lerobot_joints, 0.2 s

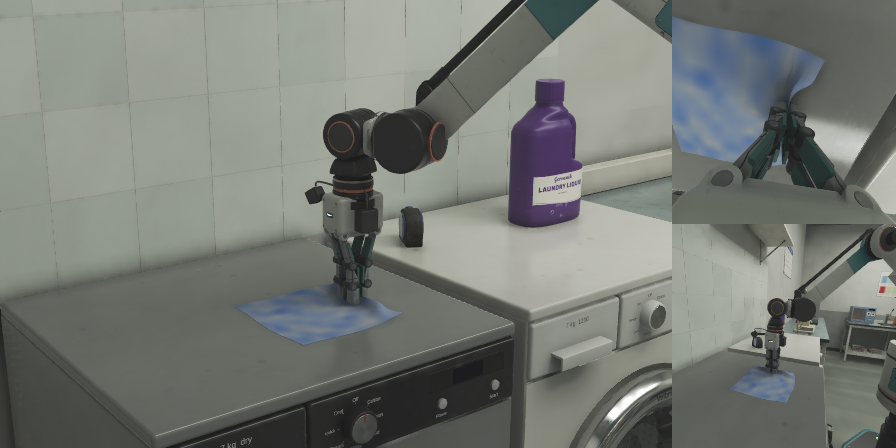R joints 23 56 133 1 89 24, 702 -284 22, 1 1 -100, -73 -68 -1, 2. Torso joints 147. Camera 479 1189 552, 16 -95 -27, -99 -16 -1
{"j1.pos": 23.2, "j2.pos": 55.7, "j3.pos": 133.2, "j4.pos": 0.6, "j5.pos": 89.3, "j6.pos": 23.8, "grip.pos": 2, "t1.pos": 147.4}

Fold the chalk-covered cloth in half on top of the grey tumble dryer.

{"j1.pos": 21.9, "j2.pos": 55.5, "j3.pos": 131.4, "j4.pos": -1.7, "j5.pos": 90.4, "j6.pos": 24.6, "grip.pos": 4, "t1.pos": 147.4}
